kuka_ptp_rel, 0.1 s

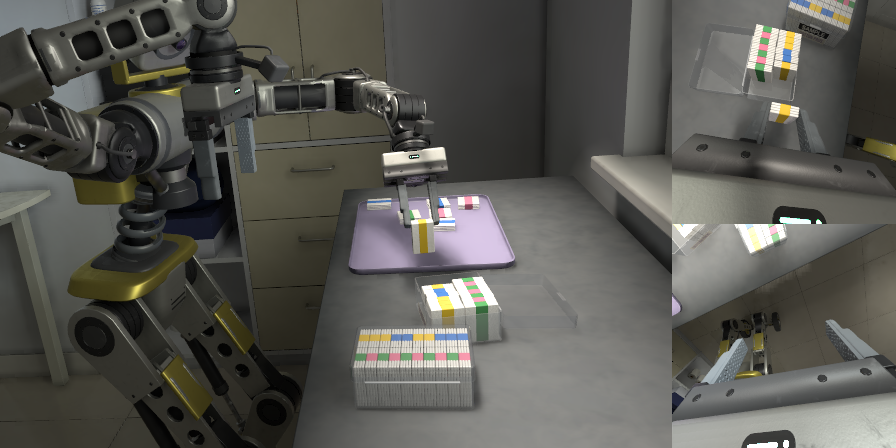R joints -6 113 33 114 -57 103 -144, 316 -343 309, 0 0 -100, 0 -100 0, 110. L joints 87 28 -89 90 -83 53 -18, 512 -22 138, 17 -59 -79, -97 -25 -3, 37. Torso joints 365. Base. Camera 664 -1103 518, -26 91 -33, 97 24 -8

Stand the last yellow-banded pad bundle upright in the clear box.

L: PTP_REL {A1 -1.31, A2 -1.21, A3 0.59, A4 -1.50, A5 -0.07, A6 -2.18, A7 0.14}
L: GRIP(36.4)
